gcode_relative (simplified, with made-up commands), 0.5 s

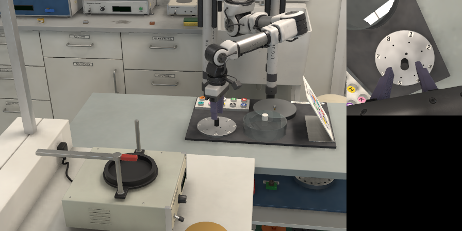R 763 -45 72, 0 2 -100, 95 -30 -1, 44. Camera 2354 97 909, -87 -17 -47, -17 98 -4

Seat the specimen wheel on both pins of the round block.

G91 G1 X-1.0 Y-0.1 Z-31.2
